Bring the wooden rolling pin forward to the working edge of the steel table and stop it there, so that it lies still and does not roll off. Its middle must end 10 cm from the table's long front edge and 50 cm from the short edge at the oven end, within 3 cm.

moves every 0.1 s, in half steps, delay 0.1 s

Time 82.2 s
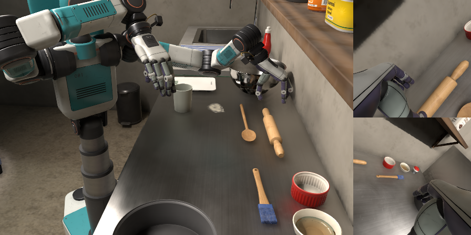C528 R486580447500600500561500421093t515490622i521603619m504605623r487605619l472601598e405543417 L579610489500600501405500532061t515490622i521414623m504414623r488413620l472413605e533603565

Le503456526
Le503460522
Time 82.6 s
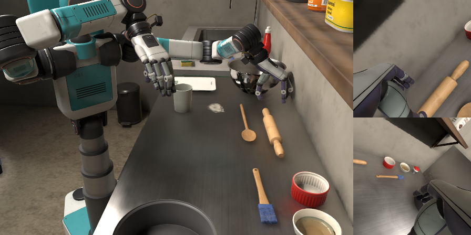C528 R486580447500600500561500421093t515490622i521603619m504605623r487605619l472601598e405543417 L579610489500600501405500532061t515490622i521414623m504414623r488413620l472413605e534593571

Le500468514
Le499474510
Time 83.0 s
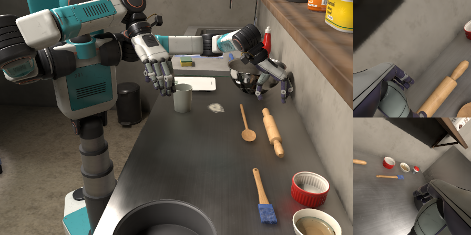C528 R486580447500600500561500421093t515490622i521603619m504605623r487605619l472601598e405543417 L579610489500600500405500532061t515490622i521414623m504414623r488413620l472413605e534586574

hold
hold
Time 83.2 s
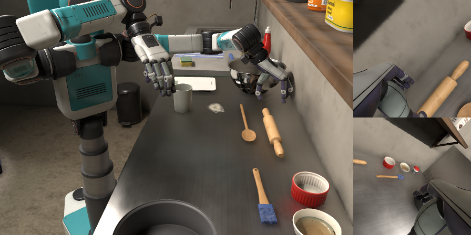C528 R486580447500600500561500421093t515490622i521603619m504605623r487605619l472601598e405543417 L579610489500600500405500532061t515490622i521414623m504414623r488413620l472413605e534584575

hold
L500502500500498500500
L503518494498488500500
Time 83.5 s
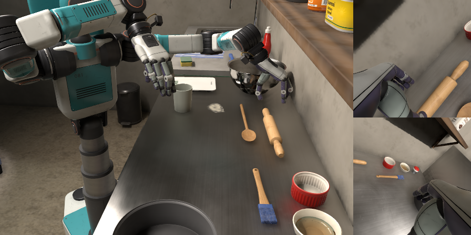C528 R486580447500600500561500421093t515490622i521603619m504605623r487605619l472601598e405543417 L579610489500600500405500532061t515490622i521414623m504414623r488413620l472413605e534584575

L508538487498478500500
R500500500 L510558481500472500500
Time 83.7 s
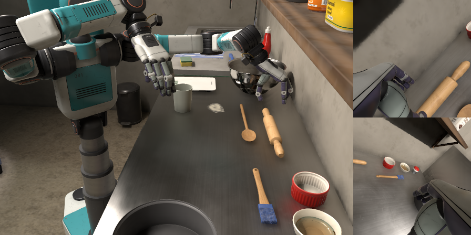C528 R486580448500600500561500421093t515490622i521603619m504605623r487605619l472601598e405543417 L579612489500600500404500528061t515490622i521414623m504414623r488413620l472413605e535585574

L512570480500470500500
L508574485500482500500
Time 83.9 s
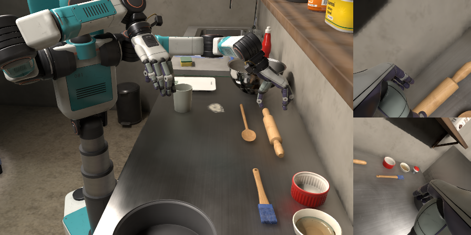C528 R486580447500600500561500421093t515490622i521603619m504605623r487605619l472601598e405543417 L581618486500600500402500518061t515490622i521414623m504414623r488413620l472413605e535587570

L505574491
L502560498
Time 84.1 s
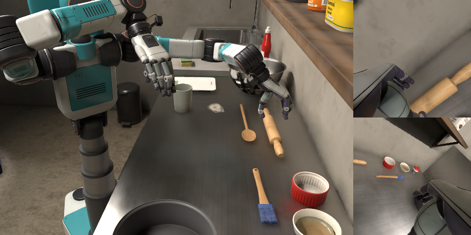C528 R486580447500600500561500421093t515490622i521603619m504605623r487605619l472601598e405543417 L582626484500600500401500510061t515490622i521414623m504414623r488413620l472413605e536590567

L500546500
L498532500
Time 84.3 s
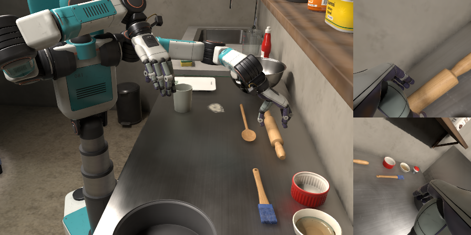C528 R486580447500600500561500421093t515490622i521603619m504605623r487605619l472601598e405543417 L582634484500600500401500510061t515490622i521414623m504414623r488413620l472413605e536592567

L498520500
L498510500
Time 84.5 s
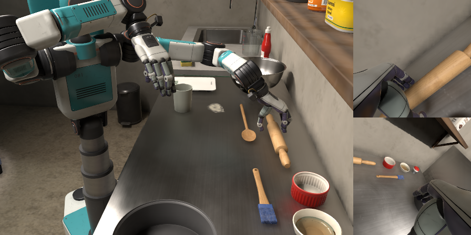C528 R486580447500600500561500421093t515490622i521603619m504605623r487605619l472601598e405543417 L582637484500600500401500510061t515490622i521414623m504414623r488413620l472413605e535594567

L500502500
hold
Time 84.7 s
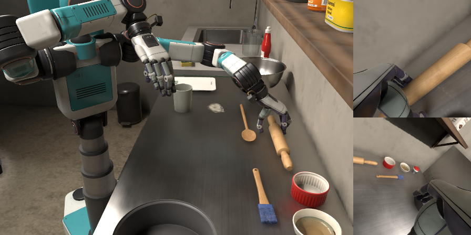C528 R486580447500600500561500421093t515490622i521603619m504605623r487605619l472601598e405543417 L582639484500600500401500510061t515490622i521414623m504414623r488413620l472413605e535594567

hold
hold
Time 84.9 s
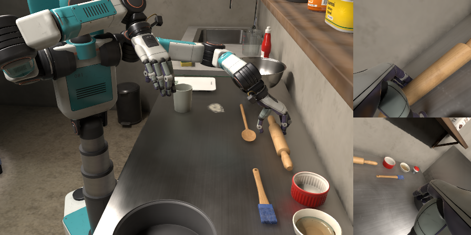C528 R486580447500600500561500421093t515490622i521603619m504605623r487605619l472601598e405543417 L582639484500600500401500510061t515490622i521414623m504414623r488413620l472413605e535594567

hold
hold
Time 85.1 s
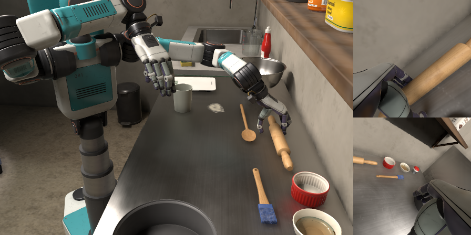C528 R486580447500600500561500421093t515490622i521603619m504605623r487605619l472601598e405543417 L582639484500600500401500510061t515490622i521414623m504414623r488413620l472413605e535594567

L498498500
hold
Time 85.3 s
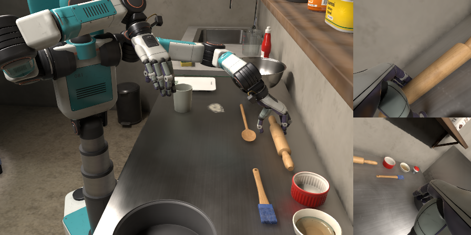C528 R486580447500600500561500421093t515490622i521603619m504605623r487605619l472601598e405543417 L582639484500600500401500510061t515490622i521413623m504414623r488413620l472413605e535594567

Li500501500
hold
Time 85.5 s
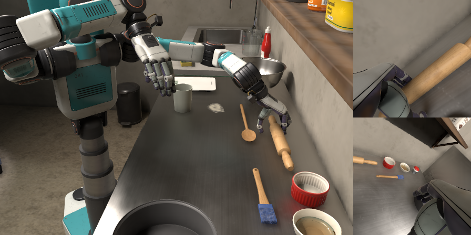C528 R486580447500600500561500421093t515490622i521603619m504605623r487605619l472601598e405543417 L582639484500600500401500510061t515490622i521413623m504414623r488413620l472413605e535594567

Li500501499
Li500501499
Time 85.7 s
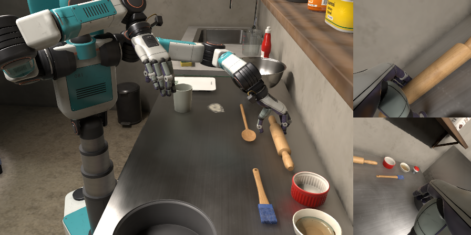C528 R486580447500600500561500421093t515490622i521603619m504605623r487605619l472601598e405543417 L582639484500600500401500510061t515490622i521413623m504414623r488413620l472413605e535594567

L505498495i500501499
L516498484500498500500i500501500
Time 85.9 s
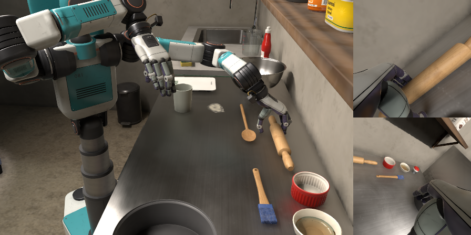C528 R486580447500600500561500421093t515490622i521603619m504605623r487605619l472601598e405543417 L582639484500600500401500510061t515491622i521414622m504414623r488413620l472413605e535594567

L517500462i500500501
L506500437e508508437
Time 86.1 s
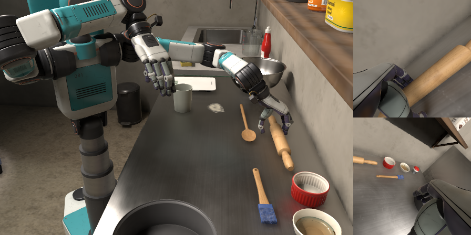C528 R486580448500600500561500421093t515490622i521603619m504605623r487605619l472601598e405543417 L584639482500600499400500510061t515491622i521415622m504414623r488413620l472413605e536595565

L498498432
L495498446
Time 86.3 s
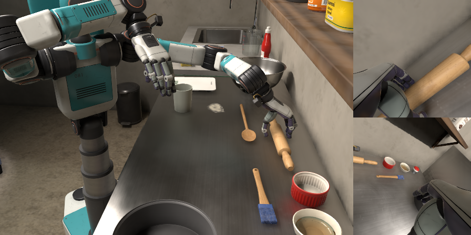C528 R486580448500600500561500421093t515490622i521603619m504605623r487605619l472601598e405543417 L585639476499600500400499509061t515491622i521414623m504414623r488413620l472413605e536596558

L496500468
L499498488500500498500
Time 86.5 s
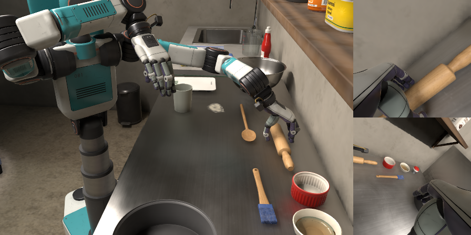C528 R486580447500600500561500421093t515490622i521603619m504605623r487605619l472601598e405543417 L584639469499600500400499509061t515491622i521414623m504414623r488413620l472413605e537596552

hold
hold
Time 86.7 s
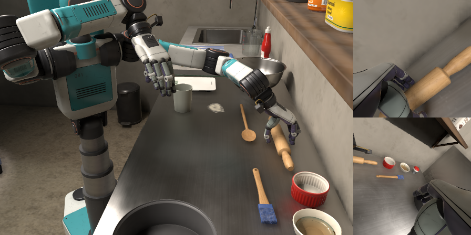C528 R486580447500600500561500421093t515490622i521603619m504605623r487605619l472601598e405543417 L584639467500600500400500509061t515491622i521414623m504414623r488413620l472413605e537597550

hold
Lt500497500i500502500m500504500r500503500l500503501
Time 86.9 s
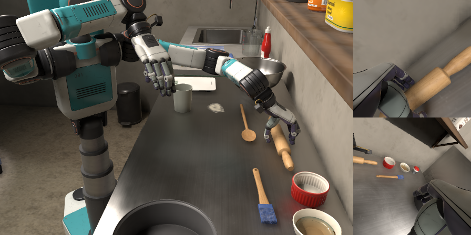C528 R486580447500600500561500421093t515490622i521603619m504605623r487605619l472601598e405543417 L584639468500600500400500509061t515491622i521414623m504414623r488413620l472413605e537597550

Lt500495500i500503500m500505500r500504500l500504501
Li500503500m500505500r500504500l500504501
Li500503500m500505500r500505500l500504501
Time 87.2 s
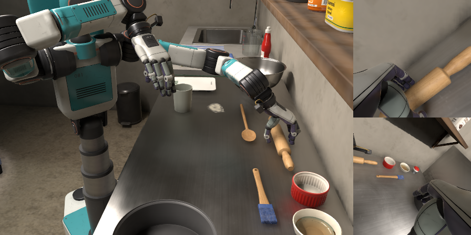C528 R486580447500600500561500421093t515490622i521603619m504605623r487605619l472601598e405543417 L584639468500600500400500509056t515489622i521416623m504417623r488416620l472415606e537597550

Lm500505500r500505500l500502500
Lt500499500i500503500m500505500r500505500
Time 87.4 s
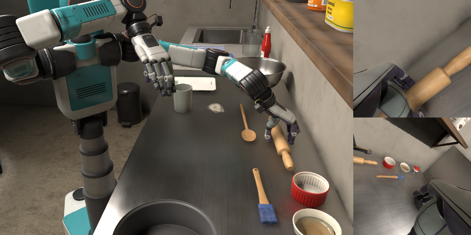C528 R486580447500600500561500421093t515490622i521603619m504605623r487605619l472601598e405543417 L584639468500600500400500509052t515486622i521418623m504420623r488418620l472417606e537597550

Lt500498500m500505500r500505500l501502500
Lt500497500i500502500m500505500r500505500
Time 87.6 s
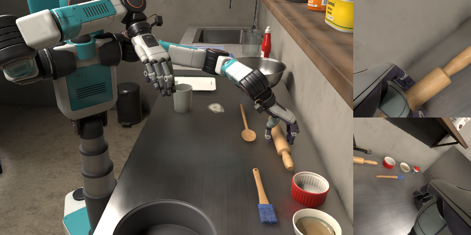C528 R486580447500600500561500421093t515490622i521603619m504605623r487605619l472601598e405543417 L584639468500600500400500509049t515485622i521419623m504423623r488421620l472419606e537597550

Lt500497500i500503500m500505500r500506500l500505501
Lt500496500m500505500r500506500l500508502
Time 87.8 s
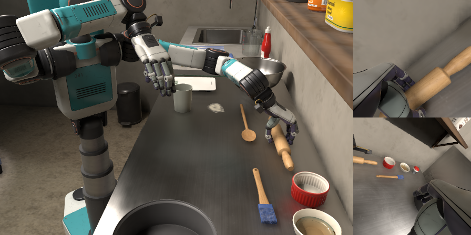C528 R486580447500600500561500421093t515490622i521603619m504605623r487605619l472601598e405543417 L584639468500600500400500509045t515484622i521421623m504426623r488424620l473420606e537597550

Lm500505500r500506500l500510501
Lt500495500i500505500m500505500r500506500l500510501
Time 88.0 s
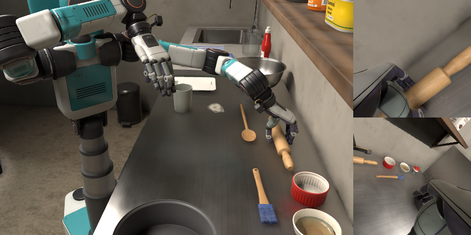C528 R486580447500600500561500421093t515490622i521603619m504605623r487605619l472601598e405543417 L584639468500600500400500509041t515482622i521422623m504429623r488428620l472423607e537597550

Lt500499500i500507500m500500499r500501500l500506500
Li500507499m500500499l500505500
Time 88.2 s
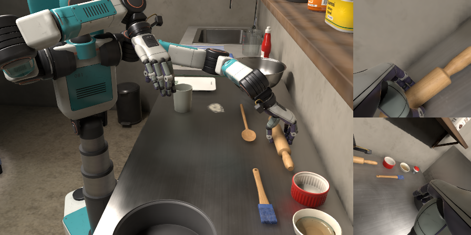C528 R486580447500600500561500421093t515490622i521603619m504605623r487605619l472601598e405543417 L584639468500600500400500509039t515481623i521424623m504431623r488430620l472430608e537597550

Li500508499l500502500
Li500506500
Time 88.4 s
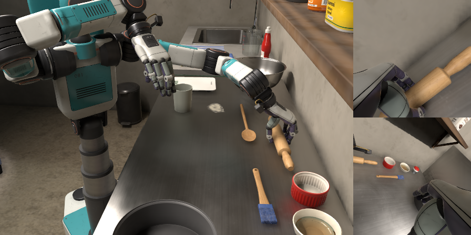C528 R486580447500600500561500421093t515490622i521603619m504605623r487605619l472601598e405543417 L584639468500600500400500509037t515482623i521429623m504430623r488430620l472433608e537597550

Lt500496499i500498500r500502499l500499500
Lt501477494i500506499m500505499r500504499
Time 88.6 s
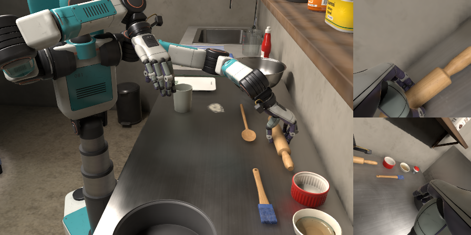C528 R486580447500600500561500421093t515490622i521603619m504605623r487605619l472601598e405543417 L584639468500600500400500509036t515482623i521431623m504430623r488430620l472433608e537597550

Lt504460484i499517495m500510497r500506499
Lt506451475i499526492m500514495r501508498l501503500
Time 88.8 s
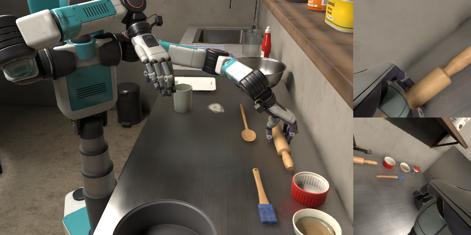C528 R486580447500600500561500421093t515490622i521603619m504605623r487605619l472601598e405543417 L584639468500600500400500509035t515480622i521430623m504430623r487430620l472432608e537597550

L500492500i499526491m501515494r501509498l501504500
L498480500i500529491m501517494l501506499
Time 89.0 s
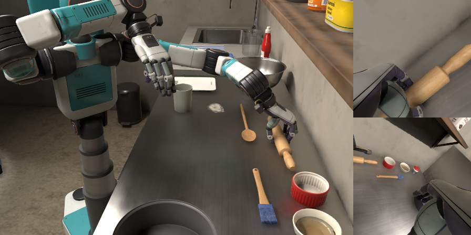C528 R486580447500600500561500421093t515490622i521603619m504605623r487605619l472601598e405543417 L584639468500600500400500510031t516477622i520431623m504431623r487430620l472432608e537597550

L496462500i500529490l500502500
L492446499t502454475
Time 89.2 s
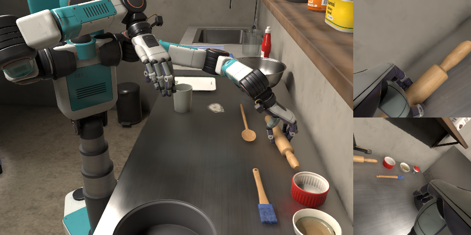C528 R487580447500600500561500421093t515490622i521603619m504605623r487605619l472601598e405543417 L584638468500600500400500509031t519477622i520430623m504431622r488432619l473435608e537597550

L488442498m501515494l500501500
L483452496t501454475i505530490l500499500
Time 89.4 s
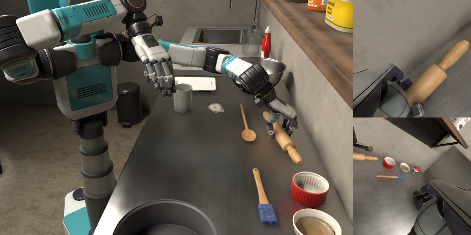C528 R486580447500600500561500421093t515490622i521603619m504605623r487605619l472601598e405543417 L583633468500600500400500509030t519477622i515431622m504433623r488434619l472435608e537595550

L485470496
L492486497
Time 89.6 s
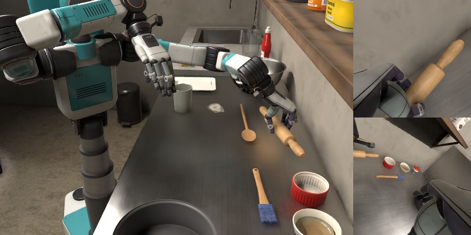C528 R486580447500600500561500421093t515490622i521603619m504605623r487605619l472601598e405543417 L582628467500600500400500509030t519477622i517431623m504433622r488434619l473436608e537593550

Lt501453475i495527491r500507498l500501500
hold
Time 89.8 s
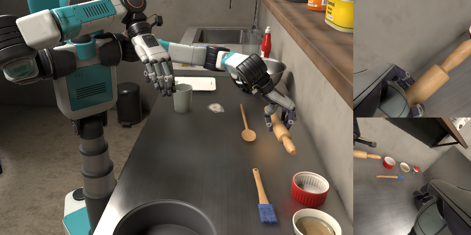C528 R486580447500600500561500421093t515490622i521603619m504605623r487605619l472601598e405543417 L581626467500600500400500509030t517478622i527433623m505432623r488432620l472434608e537593549

L498494502l501503500
R487498494 L484494498
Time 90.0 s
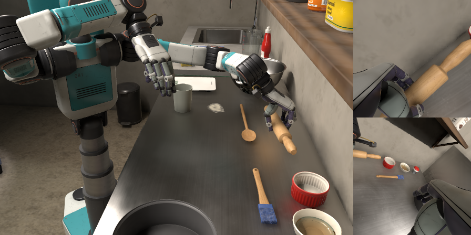C528 R487580447500600500561500421093t515490622i521603619m504605623r487605619l472601598e405543417 L581626467500600500400500509030t515477622i521431623m505432623r487432619l472434608e537593549

R469498480 L461496491502500500500i501528490l501500500
R449498462 L431496480
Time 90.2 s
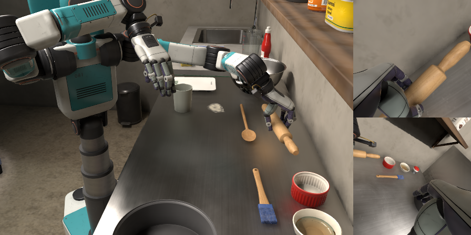C528 R486580447500600500561500421093t515490622i521603619m504605623r487605619l472601598e404543417 L580626467500600500400500509030t515477622i519431623m504432623r487433619l473435608e537593549

R433500450 L408494473e500502482
R422500443 L396494473502502500500e499502474
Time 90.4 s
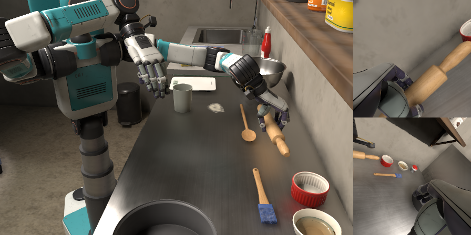C528 R481580443500600500561500420093t515490622i521603619m504605623r487605619l472601598e398544414 L573626465500600500400500509030t515478622i523432623m505433623r488433619l473434608e537594548

R418498440 L394494473i496526491l500497500e498508464
R418498438 L392496471e494512452
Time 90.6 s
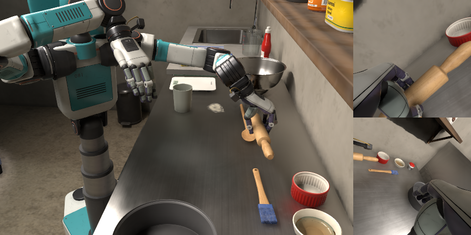C528 R472580437500600500561500421093t515490622i521603619m504605623r487605619l472601598e388546411 L561626462501600501400501510030t515478622i524432623m505432623r488432619l474433608e537594545

R418500438 L394496471502502502500e496498450
R418498438 L394496471t506453475i501528490l499497500e497478446
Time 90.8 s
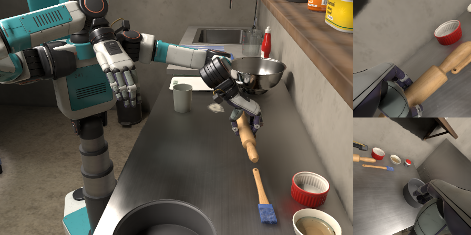C528 R463580430500600500561500421093t515490622i521603619m504605623r487605619l472601598e377549408 L549626458501600501401501510030t514477622i519432623m505432623r487433619l474431608e537596541

R418498438 L392496471504500501500e497464440
R420498441 L394494471e491458431
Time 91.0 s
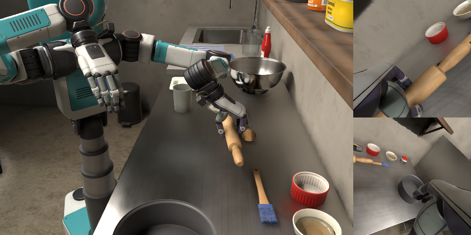C528 R454580423500600500561500421093t515490622i521603619m504605623r487605619l472601598e366552408 L538626455501600502401500511030t514477622i519432623m504432623r487433619l473430608e536594535

R423500445 L394494471502502500500i497527491l500499500e487452427
R434500452 L394496473502502500500e483452426
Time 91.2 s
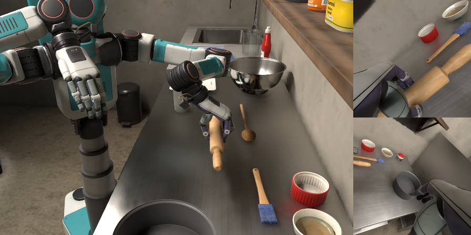C528 R445580416500600500561500421093t515490622i521603619m504605623r487605619l472601598e355556409 L526626452501600503401500511030t514477622i524432623m505432623r488432619l473428608e535589528

R446498458 L396494473e474452421
R464498472 L396496473502502502500e466452418
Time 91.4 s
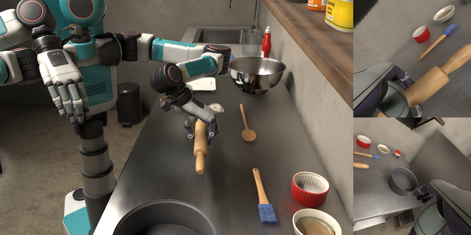C528 R437580410500600500561500421093t515490622i521603619m504605623r487605619l472601598e346559410 L514626449501600503401501512030t514477622i523432623m505432623r487432619l473428608e533584519

R483498490 L394496473502502502500e455454413
L406508475e454462423
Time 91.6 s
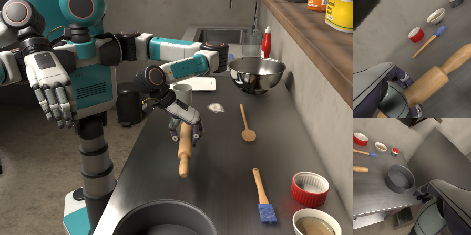C528 R433580407500600500561500421093t515490622i521603619m504605623r487605619l472601598e341561412 L502626446501600504401501512030t514477622i523432623m505432623r487432619l473428608e530579510

L427528479502502502500e458470439
L452542488e466480456
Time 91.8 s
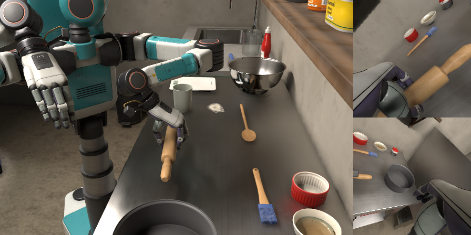C528 R432580406500600500561500421093t515490622i521603619m504605623r487605619l472601598e341561412 L491627443501600505401501512030t514477622i522432623m505432623r487432619l473428608e524575501

L477544495t507453475e479486474
L494536501e488490487
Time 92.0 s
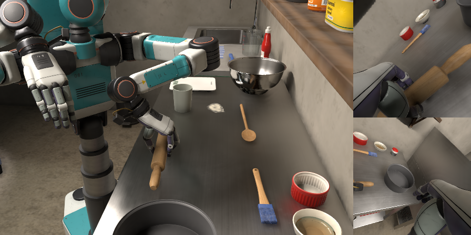C528 R432580407500600500561500421093t515490622i521603619m504605623r487605619l472601598e341561412 L486633442501600506401500513030t514477622i522432623m505432623r487432619l473428608e520573496

L500524502500500500500e495492495
L500512502e498494498
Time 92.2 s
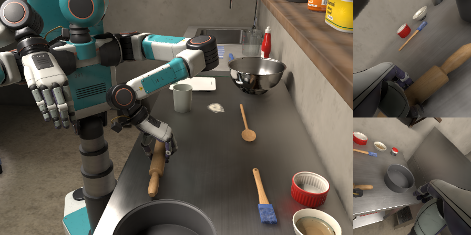C528 R433580407500600500561500421093t515490622i521603619m504605623r487605619l472601598e341561412 L485637441501600506401500513030t515477622i522432623m505432623r487432619l473428608e519572495

Le498494500
hold
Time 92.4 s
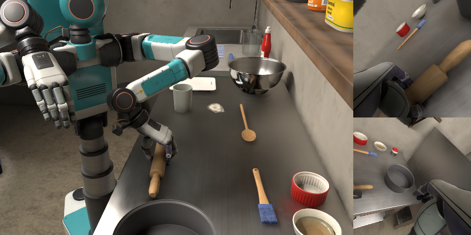C528 R433580407500600500561500421093t515490622i521603619m504605623r487605619l472601598e341561412 L485639441501600506401500513030t515477622i522432623m505432623r487432619l473428608e519571494

hold
hold
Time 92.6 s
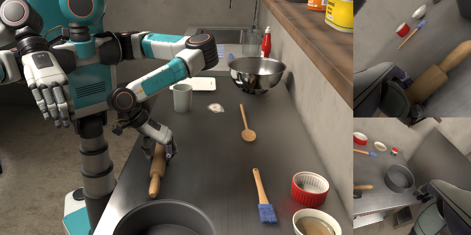C528 R433579407500600500561500421093t515490622i521603619m504605623r487605619l472601598e341560412 L485639441501600505401500513030t516477622i522432623m505432623r487432619l473428608e519571494

hold
hold
